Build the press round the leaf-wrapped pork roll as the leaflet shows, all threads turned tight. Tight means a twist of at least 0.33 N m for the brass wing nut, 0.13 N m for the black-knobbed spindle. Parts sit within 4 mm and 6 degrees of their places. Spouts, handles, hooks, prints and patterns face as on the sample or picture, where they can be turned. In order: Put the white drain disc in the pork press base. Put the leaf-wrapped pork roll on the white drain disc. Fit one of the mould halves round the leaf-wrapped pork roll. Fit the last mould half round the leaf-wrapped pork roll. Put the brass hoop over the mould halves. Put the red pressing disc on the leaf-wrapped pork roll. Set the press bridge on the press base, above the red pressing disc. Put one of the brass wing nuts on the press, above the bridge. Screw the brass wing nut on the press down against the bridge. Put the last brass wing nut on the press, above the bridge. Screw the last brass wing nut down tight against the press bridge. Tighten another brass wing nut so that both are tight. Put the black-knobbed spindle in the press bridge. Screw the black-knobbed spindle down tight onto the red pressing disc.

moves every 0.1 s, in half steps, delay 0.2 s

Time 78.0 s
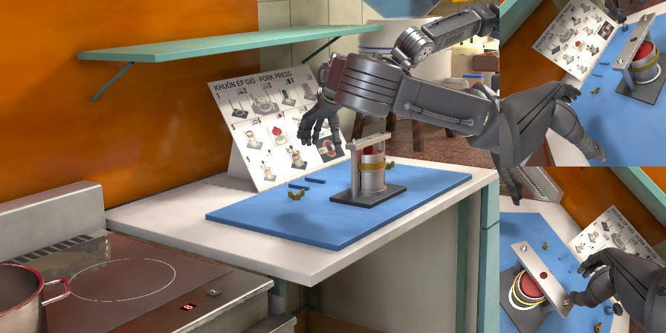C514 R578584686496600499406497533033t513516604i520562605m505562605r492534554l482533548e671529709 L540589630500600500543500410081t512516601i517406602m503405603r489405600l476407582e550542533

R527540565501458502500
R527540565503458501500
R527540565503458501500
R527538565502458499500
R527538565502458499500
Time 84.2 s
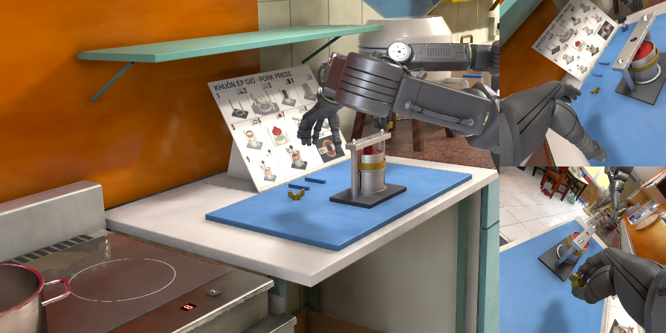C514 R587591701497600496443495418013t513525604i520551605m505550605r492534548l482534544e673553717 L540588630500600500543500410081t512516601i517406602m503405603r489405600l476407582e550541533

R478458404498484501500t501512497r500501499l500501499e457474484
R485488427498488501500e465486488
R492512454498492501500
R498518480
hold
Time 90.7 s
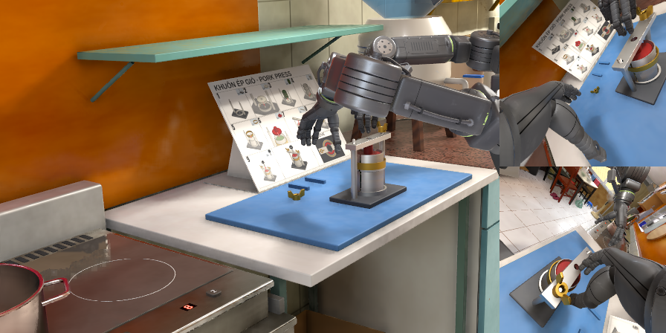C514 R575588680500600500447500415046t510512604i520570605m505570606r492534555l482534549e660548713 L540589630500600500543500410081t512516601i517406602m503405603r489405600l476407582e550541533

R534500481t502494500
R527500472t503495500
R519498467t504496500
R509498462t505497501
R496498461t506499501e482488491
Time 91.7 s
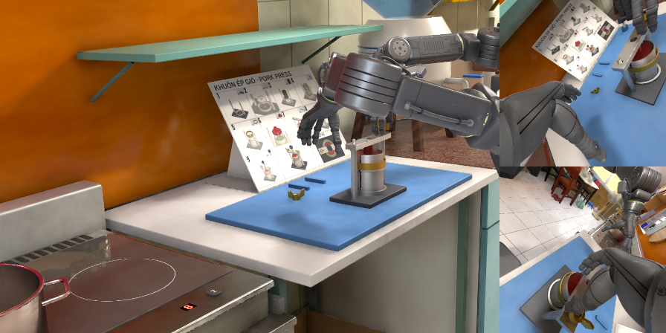C514 R580589670500600500448500415057t514501604i520570605m505570606r492534555l482534549e660546712 L540588630500600500543500410081t512516601i517406602m503405603r489405600l476407582e550542533

R468498510t500510500
R471498522t498509500
R480500530t496507500
R491500537t494504500
R504500539t494501500
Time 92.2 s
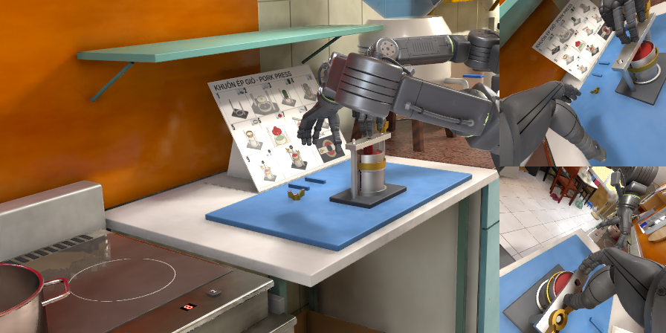C514 R572588671500600500448500415047t518511604i520570605m505570606r492534555l482534549e654547710 L540588630500600500543500410081t512516601i517406602m503405603r489405600l476407582e550542533

R516500537t494499500e515502508
R526500529t495497500e522498510
R533500519t496495500
R530500509t497494500
R520500504t499493500
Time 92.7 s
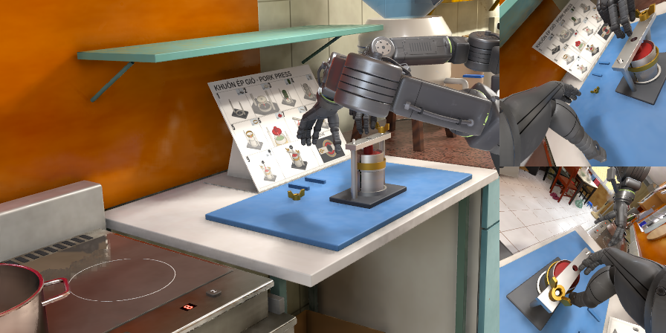C514 R575588679500600500447500415044t511514604i520570605m505570606r492534555l482534549e658548712 L540589630500600500543500410081t512516601i517406602m503405603r489405600l476407582e550541533

Rt501493500
Rt502493500
hold
Rt503494500
hold
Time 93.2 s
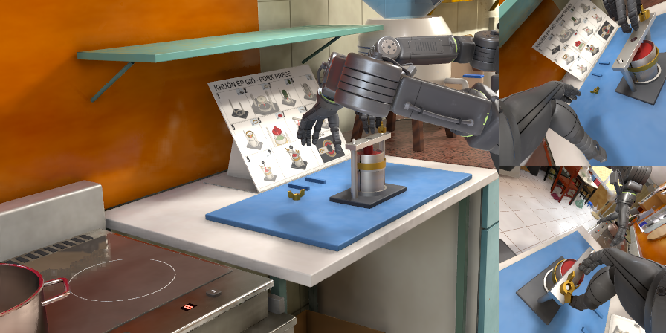C514 R577589680500600500448500415049t510509604i520570605m505570606r492534555l482534549e660548713 L540589630500600500543500410081t512516601i517406602m503405603r489405600l476407582e550541533

hold
Rt502496500
Rt502497500
hold
hold
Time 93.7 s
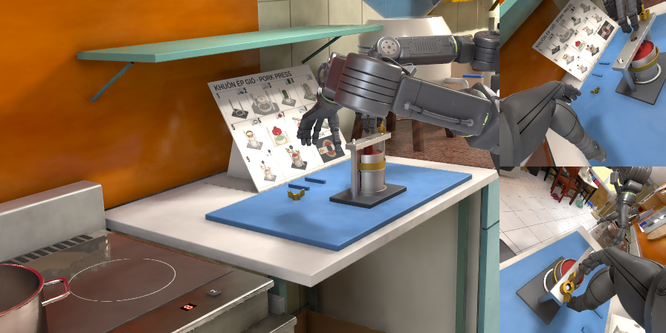C514 R577589680500600500448500415051t512507605i520570605m505570606r492534555l482534549e660548713 L540588630500600500543500410081t512516601i517406602m503405603r489405600l476407582e550541533

Rt502498500
R510498499t502499500
R523498499
R532498494
R533498485
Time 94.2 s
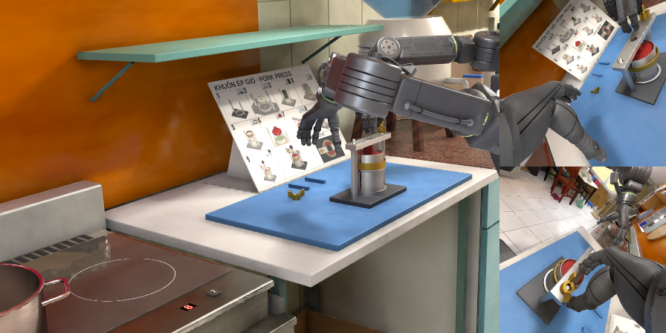C514 R578589679500600500448500415051t513507605i520570605m505570606r492534555l482534549e661548713 L540589630500600500543500410081t512516601i517406602m503405603r489405600l476407582e550541533

R527500474t502499500
R519500469
R509498463
R499498463t504500500
R488498464e478490490
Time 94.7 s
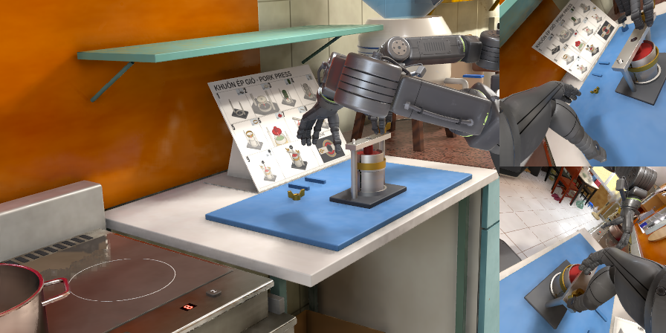C514 R583589675500600500448500415052t511506604i520570605m505570606r492534555l482534549e664548714 L540588630500600500543500410081t512516601i517406602m503405603r489405600l476407582e550542533

R479498469t505503500
R472498478t504505500
R467500488t503507500
R464500499t501508500
R468500510t499508500
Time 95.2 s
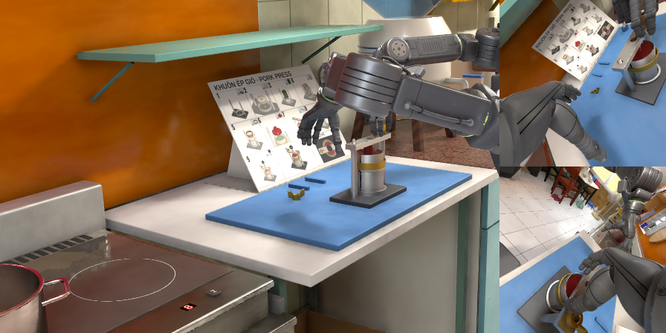C514 R579589669500600500448500415055t515503604i520570605m505570606r492534555l482534549e658546712 L540588630500600500543500410081t512516601i517406602m503405603r489405600l476407582e550542533

R473498519t498507500
R479500528t496506500
R490500533
R499500536t495501500
R512500536t495499500e510500505
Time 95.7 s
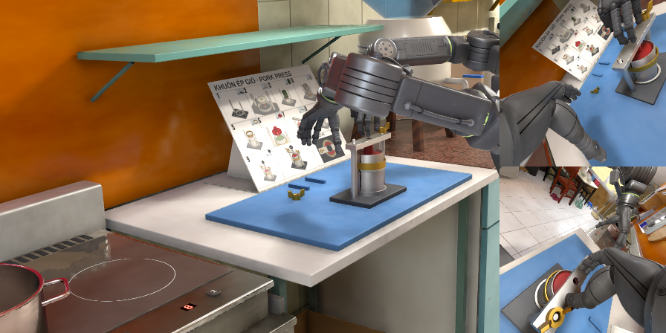C514 R572589672500600500448500415046t516512604i520570605m505570606r492534555l482534549e654548710 L540588629500600500543500410081t512516601i517406602m503405603r489405600l476407582e550542533

R521500533t495497500
R529500526t496495500
R535500518t498494500
R538500509t499493500
R539500498t501494500
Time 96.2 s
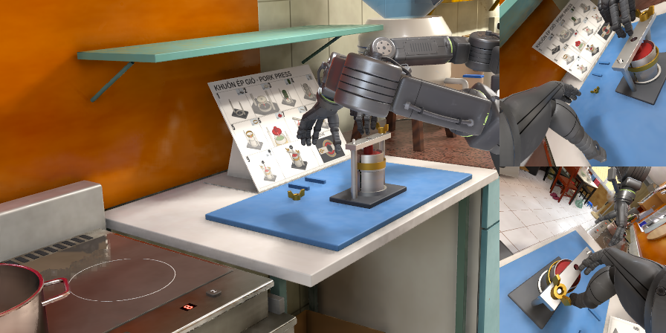C514 R576589680500600500447500415046t510512604i520570605m505570606r492534555l482534549e659548712 L540589630500600500543500410081t512516601i517406602m503405603r489405600l476407582e550542533

R537500486t502494500
R531498478
R524498469t503495501
R514498464t504496501
R504500461t506498501e492488494
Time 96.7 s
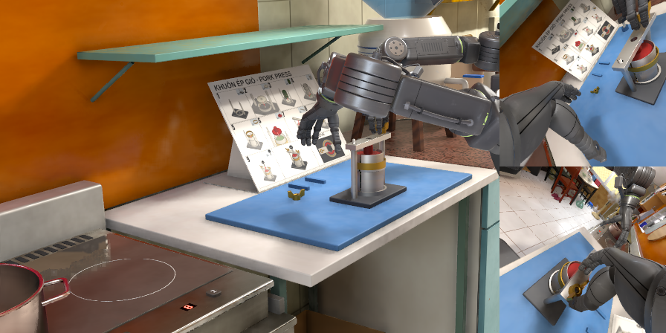C514 R582589677500600500448500415050t509507604i520570605m505570606r492534555l482534549e665548714 L540589630500600500543500410081t512516601i517406602m503405603r489405600l476407582e550542533

R492500463t507501500
R483500468t507503500
R474498473t506505500
R469498483t505507500
R466498492t503508500
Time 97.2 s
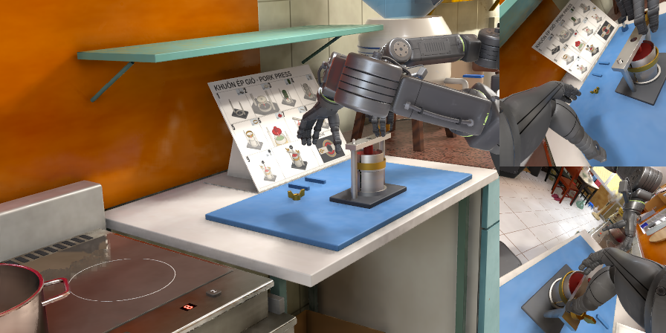C514 R581589670500600500448500415057t513501604i520570605m505570606r492534555l482534549e661546713 L540588630500600500543500410081t512516601i517406602m503405603r489405600l476407582e550542533

R465498503t501509500
R466498513t499509500
R474500523t497508500
R483500531t495506500
R495500535t494503500
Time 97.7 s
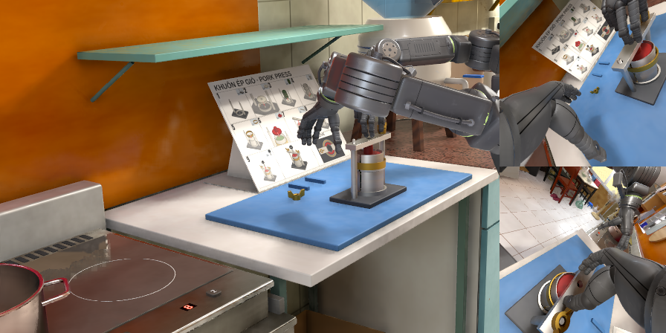C514 R573589671500600500448500415047t518510604i520570605m505570606r492534555l482534549e654548710 L540588630500600500543500410081t512516601i517406602m503405603r489405600l476407582e550542533

R506500538t494500500
R517500534t495498500e517500507
R526500529t496496500
R532500521t497495500
R536500514t498494500
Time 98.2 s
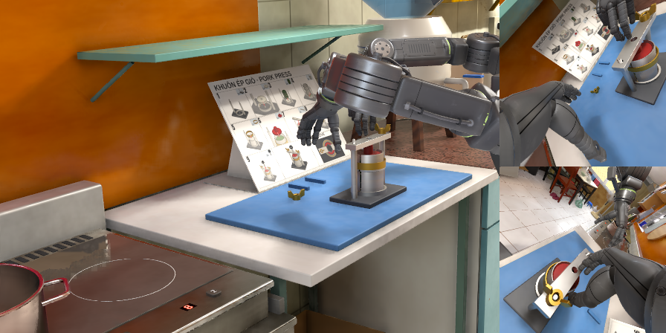C514 R574589678500600500448500415044t512514604i520570605m505570606r492534555l482534549e657548712 L540589630500600500543500410081t512516601i517406602m503405603r489405600l476407582e550542533

R539500502t500493500
R537500490t501493500
R529500485t502493500
Rt503494500
Rt504495500
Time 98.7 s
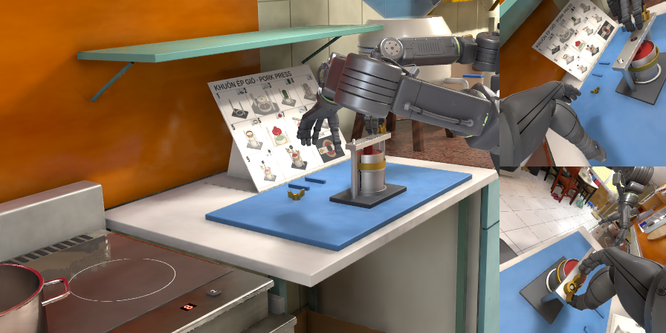C514 R580589679500600500448500415048t509509604i520570605m505570606r492534555l482534549e663549714 L540589630500600500543500410081t512516601i517406602m503405603r489405600l476407582e550542533

Rt505497500
Rt506497500
Rt506498500
Rt506499500
hold
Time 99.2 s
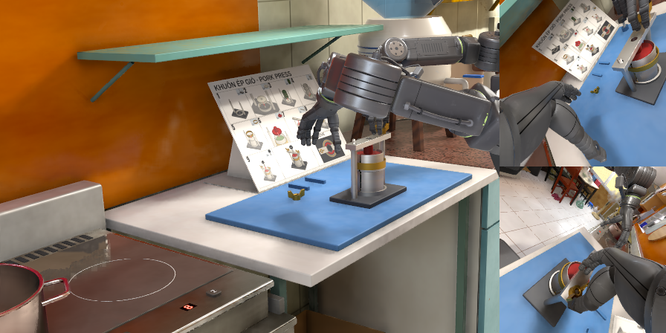C514 R581589678500600500448500415052t511506604i520570605m505570606r492534555l482534549e664549714 L540589630500600500543500410081t512516601i517406602m503405603r489405600l476407582e550542533

R504498499
Rt504500501
hold
hold
Rt504500500
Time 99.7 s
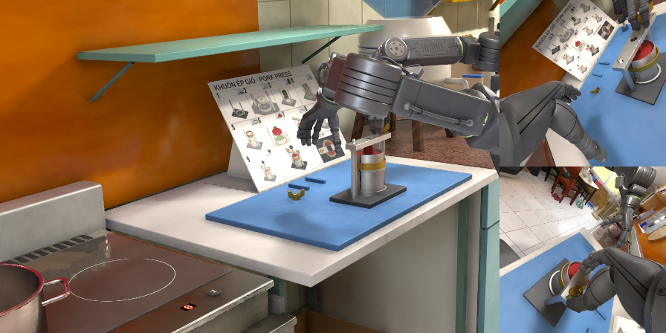C514 R581589678500600500448500415051t513507604i520570605m505570606r492534555l482534549e664549714 L540589630500600500543500410081t512516601i517406602m503405603r489405600l476407582e550542533

hold
Rt504501500
Rt503501500
hold
hold
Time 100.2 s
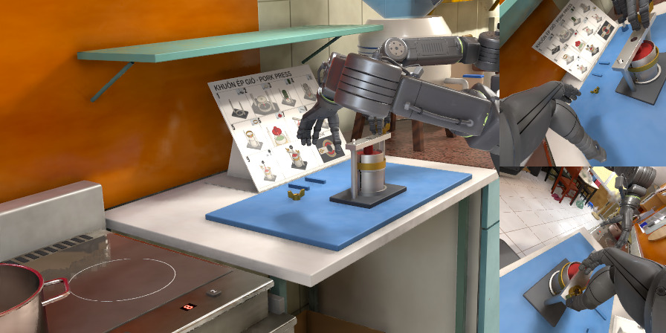C514 R581589678500600500448500415051t513507605i520570605m505570606r492534555l482534549e664549714 L540589630500600500543500410081t512516601i517406602m503405603r489405600l476407582e550542533

R511498488
R516498478
R511498469
R502498468t503501500
R498500475e490490495
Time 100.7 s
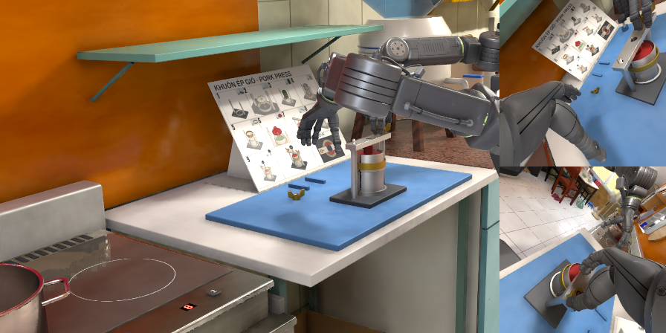C514 R582589676500600500448500415051t513507605i520570605m505570606r492534555l482534549e664548714 L540589630500600500543500410081t512516601i517406602m503405603r489405600l476407582e550542533

Rt503503500e492492496
Rt503505500
Rt503506500
Rt503506500
Rt503507500
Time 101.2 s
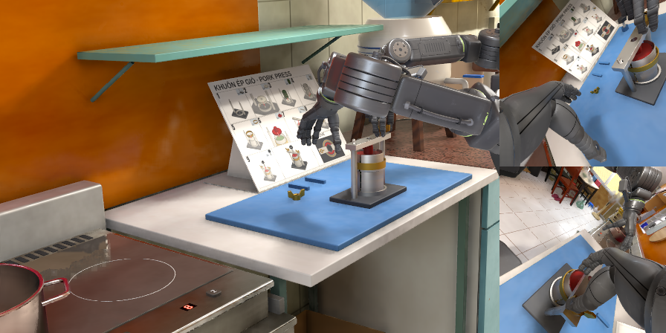C514 R582590672500600500448500415053t513505604i520570605m505570606r492534555l482534549e663547714 L540588630500600500543500410081t512516601i517406602m503405603r489405600l476407582e550541533

hold
Rt503507500
hold
hold
Rt502506500
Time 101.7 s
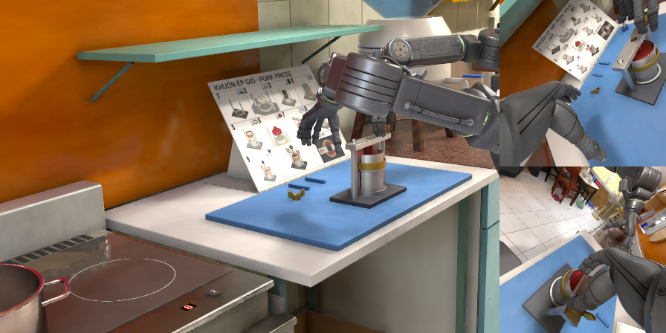C514 R582590672500600500448500415051t513507604i520570605m505570606r492534555l482534549e663547714 L540588630500600500543500410081t512516601i517406602m503405603r489405600l476407582e550541533

Rt502506500
Lt500499500i501502501m501501500r500507501l500501501
Rt502506500 Lt500497501i502503502m501502501r500534499l501518507
Lt500496502i502504502m502504502r502557478l504547501
Rt502506500 Lt500496502i502504502m502504502r502551462l506557478
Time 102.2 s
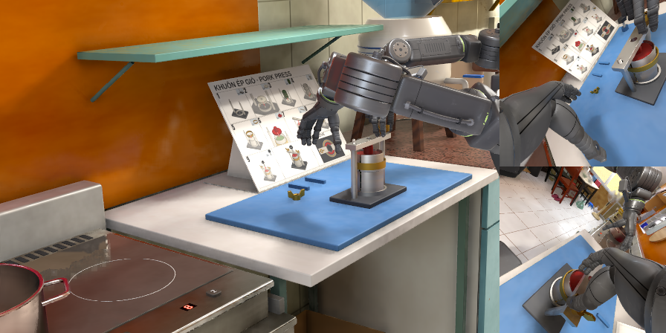C514 R582590672500600500448500415050t513508604i520570605m505570606r492534555l482534549e663547714 L540588630500600500543500410081t512514601i518407602m504406603r489416601l476411585e550541533

Li501503501r503527459l505540463
Rt502506500 Ll502515468
Ll501501484
Lr500500496
Ll501500497
